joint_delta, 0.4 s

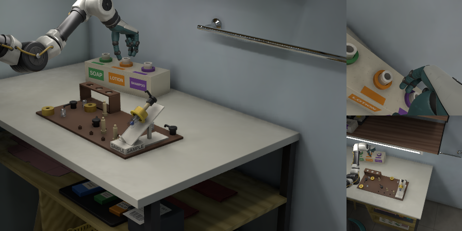R joints 53 22 69 6 -81 4, 649 -452 943, 0 -10 -99, 96 -29 3, 46, tips 15 16 125, 24 77 126, 6 77 125, -9 40 66, -21 39 60. Torso joints 298. Base. Camera -1131 -1425 1469, 86 38 -35, 40 -91 0

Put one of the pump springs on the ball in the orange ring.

R464537561566479447487t500507499i500494500m500494500r500500500l500500500 B500500500
